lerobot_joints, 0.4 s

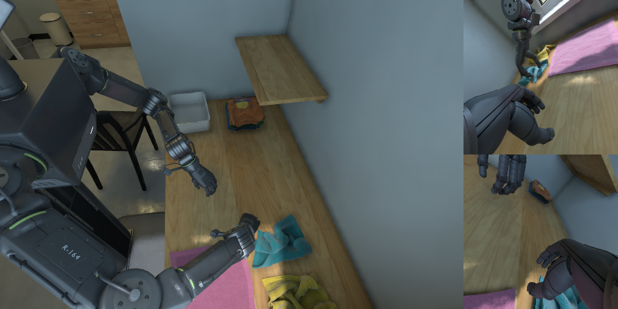R joints 69 43 -102 76 111 -28 -46, 556 -180 76, 2 1 -100, 50 87 2, 36, tips 13 16 104, 17 64 105, 3 64 105, -11 64 102, -23 66 92. L joints 36 26 -70 110 23 -66 33, 424 -23 103, 0 1 -100, -75 66 0, 36, tips 13 -15 104, 18 -63 105, 3 -64 105, -10 -65 102, -23 -66 92. Torso joints 812. Base. Camera 463 -461 864, 9 62 -78, 99 -13 2
{"right_j1.pos": 69.1, "right_j2.pos": 43.3, "right_j3.pos": -102.5, "right_j4.pos": 75.8, "right_j5.pos": 110.8, "right_j6.pos": -28.0, "right_j7.pos": -46.3, "right_grip.pos": 44, "right_thumb_x.pos": 12.6, "right_thumb_y.pos": 15.6, "right_thumb_z.pos": 104.2, "right_index_x.pos": 17.5, "right_index_y.pos": 63.8, "right_index_z.pos": 105.5, "right_middle_x.pos": 3.5, "right_middle_y.pos": 64.0, "right_middle_z.pos": 104.8, "right_ring_x.pos": -10.9, "right_ring_y.pos": 64.3, "right_ring_z.pos": 102.2, "right_little_x.pos": -22.9, "right_little_y.pos": 66.2, "right_little_z.pos": 91.6, "left_j1.pos": 35.7, "left_j2.pos": 26.0, "left_j3.pos": -69.6, "left_j4.pos": 110.2, "left_j5.pos": 22.9, "left_j6.pos": -65.9, "left_j7.pos": 33.2, "left_grip.pos": 44, "left_thumb_x.pos": 12.8, "left_thumb_y.pos": -15.4, "left_thumb_z.pos": 104.2, "left_index_x.pos": 17.5, "left_index_y.pos": -63.2, "left_index_z.pos": 105.5, "left_middle_x.pos": 3.1, "left_middle_y.pos": -63.8, "left_middle_z.pos": 105.2, "left_ring_x.pos": -10.3, "left_ring_y.pos": -64.7, "left_ring_z.pos": 102.5, "left_little_x.pos": -23.1, "left_little_y.pos": -65.7, "left_little_z.pos": 91.7, "t1.pos": 811.9, "forward.pos": 0.0, "left.pos": 0.0, "turn_left.pos": 0.0}

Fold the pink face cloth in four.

{"right_j1.pos": 66.5, "right_j2.pos": 45.2, "right_j3.pos": -99.7, "right_j4.pos": 75.4, "right_j5.pos": 113.3, "right_j6.pos": -31.0, "right_j7.pos": -54.1, "right_grip.pos": 45, "right_thumb_x.pos": 12.7, "right_thumb_y.pos": 15.3, "right_thumb_z.pos": 104.2, "right_index_x.pos": 17.5, "right_index_y.pos": 63.6, "right_index_z.pos": 105.9, "right_middle_x.pos": 3.4, "right_middle_y.pos": 64.6, "right_middle_z.pos": 104.8, "right_ring_x.pos": -11.0, "right_ring_y.pos": 64.1, "right_ring_z.pos": 102.1, "right_little_x.pos": -22.8, "right_little_y.pos": 66.0, "right_little_z.pos": 91.6, "left_j1.pos": 35.4, "left_j2.pos": 13.3, "left_j3.pos": -76.0, "left_j4.pos": 104.0, "left_j5.pos": 20.4, "left_j6.pos": -66.1, "left_j7.pos": 29.4, "left_grip.pos": 45, "left_thumb_x.pos": 12.9, "left_thumb_y.pos": -15.1, "left_thumb_z.pos": 104.2, "left_index_x.pos": 17.5, "left_index_y.pos": -63.4, "left_index_z.pos": 105.5, "left_middle_x.pos": 3.1, "left_middle_y.pos": -63.9, "left_middle_z.pos": 105.2, "left_ring_x.pos": -10.3, "left_ring_y.pos": -64.5, "left_ring_z.pos": 102.4, "left_little_x.pos": -23.1, "left_little_y.pos": -65.5, "left_little_z.pos": 91.7, "t1.pos": 811.9, "forward.pos": -0.1, "left.pos": 0.0, "turn_left.pos": 0.0}
